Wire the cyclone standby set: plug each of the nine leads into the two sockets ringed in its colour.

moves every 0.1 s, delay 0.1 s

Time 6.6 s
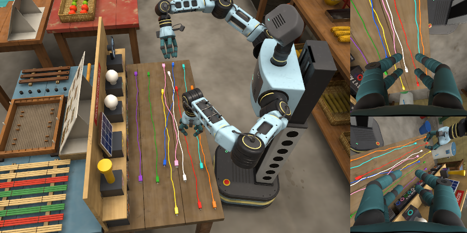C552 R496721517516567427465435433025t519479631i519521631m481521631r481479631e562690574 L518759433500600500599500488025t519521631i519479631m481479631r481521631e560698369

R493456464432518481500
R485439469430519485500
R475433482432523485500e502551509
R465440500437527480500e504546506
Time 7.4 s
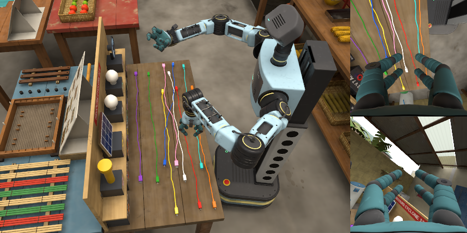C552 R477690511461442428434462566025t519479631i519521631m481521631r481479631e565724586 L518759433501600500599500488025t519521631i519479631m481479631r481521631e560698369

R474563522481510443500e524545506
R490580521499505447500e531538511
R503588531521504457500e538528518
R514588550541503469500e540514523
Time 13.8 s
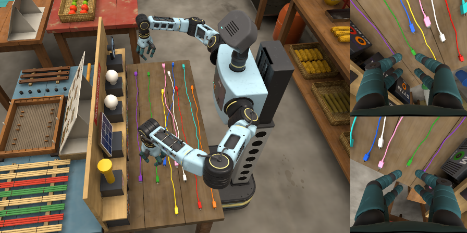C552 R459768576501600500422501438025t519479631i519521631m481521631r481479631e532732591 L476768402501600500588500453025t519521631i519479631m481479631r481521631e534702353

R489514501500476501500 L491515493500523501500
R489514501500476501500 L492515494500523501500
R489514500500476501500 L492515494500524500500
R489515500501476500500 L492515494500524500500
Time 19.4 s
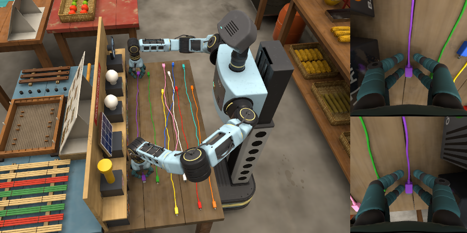C552 R444801570500600500400500502017t519484631i519517631m481517631r481483631e521751577 L461801403500600500598500521016t519516631i519483631m481483631r481517631e518711364

Rt500505500i500495500m500499500r500501500 L501501499t500495500m500499500r500500501
Rt500505500i500495500m500500499r500500499 Lt500495500i500505500m500499500r500501500
Rt500505500i500495500m500500499r500500499 Lt500495500i500505500
R501500499t500505500i500495500 Lt500495500
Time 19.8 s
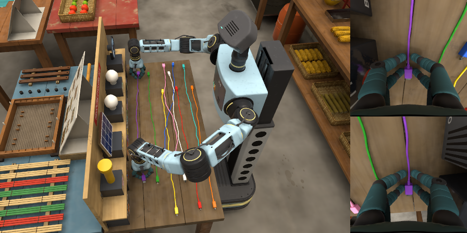C552 R444802570500600500400500502006t519490631i519511631m481516632r481484632e521751577 L461802403499600500598501521006t519510631i519488631m481483631r481516632e518712364

Rt500505500i500495500 Lt500495500i500505500
Rt500505500i500494500 Lt500495500i500505500
Rt500506500 Lt500494500i500506500
Rt500506499i500492499 Lt500494499i500507499
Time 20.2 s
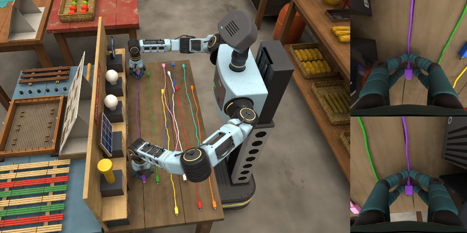C552 R444802570500600500400500502000t519494632i519508632m481517631r481484631e521751577 L461802403499600500598501521000t519506632i519491632m481483631r481517631e518712364

Rt500509496i500486494m500489497r500510497 Li500508499
Rt500523485i500466477m500468483r500531483 Lt500488494i500517492m500514495r500486495
Rt500534474i500453457m500455466r500545466 L500502499500500500500t500475484i500535475m500534481r500467481
Rt500537469i500451449m500453458r500547458 Lt500464472i500547455m500546464r500454464
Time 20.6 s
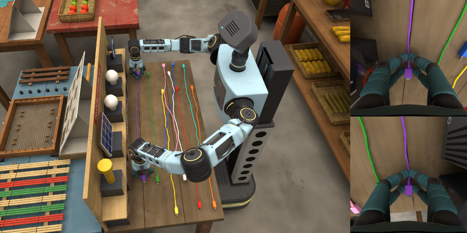C552 R444802570500600500400500502000t519495632i519508633m481514631r481486631e521751577 L461802403499600500598501521000t519506633i519492633m481484631r481516631e518712364

Rt500536470r500547459 Lt500464470i500548450m500547459r500453459
Rt500534472i500453451m500453459 L502501500i500547451
Lt500466472
hold
hold
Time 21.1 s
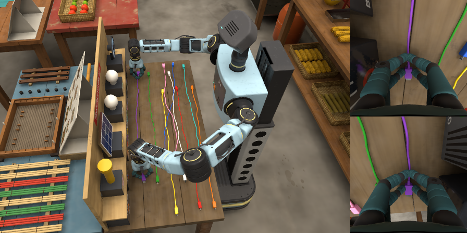C552 R444802570500600500400500502000t519497631i519506632m481514631r481487630e521751577 L461802403499600500598501521000t519502630i519494632m481487631r481513630e518712364

R503487496500495500500 L502492499500507500500
R506474491500490500500 L503483498500515500500
R510460481500484500500 L505475497500520500500
R515454470500480500500e500489508 L507473495500522500500
R520454459500478500500e498486508 L508474493500522500500
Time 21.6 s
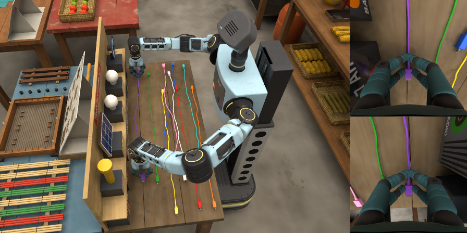C552 R445795568500600500400500492000t519497631i519506632m481514631r481487630e521749578 L462798402499600500600501508000t519502630i519494632m481487631r481513630e520710362

R523458451500476500500e496481509 L509475492500522500500
R526464445500476499500e493478507 L511477491500522499500
R527470441500475499500e489476504 L512477490500522500500
R527477438499475499500r500546459e486482498 L513479488499522500500
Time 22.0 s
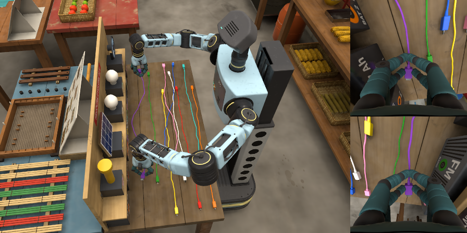C552 R452781552499600501406499466000t519497631i519506632m481514631r481487630e521744582 L464789400499600501598501481000t519502630i519494632m481487631r481513630e524707359

R527483436499475499500e483487493 L514479487499522500500
R526490434499475499500e479491487 L515480487500521500500
R525496433499475499500e475494481 L515480487500521499500
R523501432499475499500e473495477 L514480487500522499500
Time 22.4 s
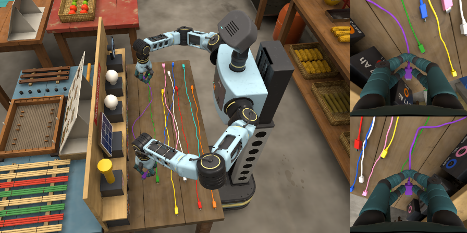C552 R461774531499600501420500440000t519497631i519506632m481514631r481487630e516738580 L469782396499600500590501456000t519502630i519494632m481487631r481513630e531705354

R522506432499475499500e471499470 L514481487499522499500
R519509432499476500500e471504463 L512480486500522500500
R516512432499476500500e471503459 L512480486500521500500
R512515432499475500500e472503454 L509479485500522500500
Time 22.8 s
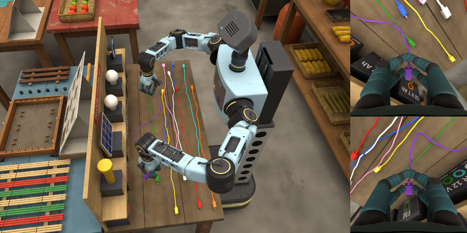C552 R467776508500600501441501419000t519497631i519506632m481514631r481487630e506738571 L473775391499600500576501435000t519502630i519494632m481487631r481513630e537705351

R509517432499475500500e474504449 L508480484499522500500
R505519432499475500500e478506445 L504480483499522500500
R501520432499476500500 L501480483500521500500
R496521433499476500500 L498480482500521499500
